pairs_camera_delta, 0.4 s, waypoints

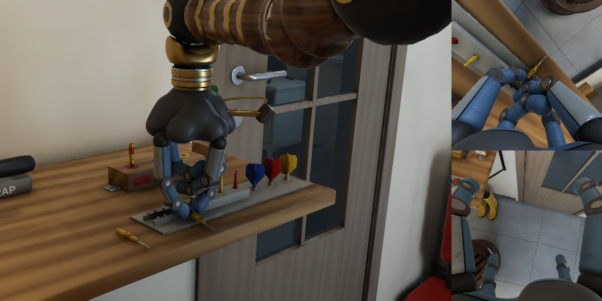R 441 -191 1130, -54 61 57, 84 33 44, 195, tips 0 -110 179, 109 0 179, 0 109 179, -109 0 179. L -54 82 909, -3 97 26, 71 20 -67, 0, tips 0 -19 148, 15 0 179, 0 24 107, -15 0 179. Base. Camera 363, 4 -96 -28

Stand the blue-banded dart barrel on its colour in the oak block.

R: position x=+0 y=+0 z=+1 thumb thumb_x=+0 thumb_y=+0 thumb_z=+0 middle middle_x=+0 middle_y=+0 middle_z=+0 | L: position x=+0 y=+6 z=+2 rotation rx=+0.6 ry=+0.0 rz=+0.0 thumb thumb_x=+0 thumb_y=-3 thumb_z=-3 index index_x=+0 index_y=+0 index_z=+0 middle middle_x=+0 middle_y=+1 middle_z=+2 ring ring_x=-1 ring_y=+1 ring_z=+1 | base forward=+0 left=+1 turn_left=+0.0
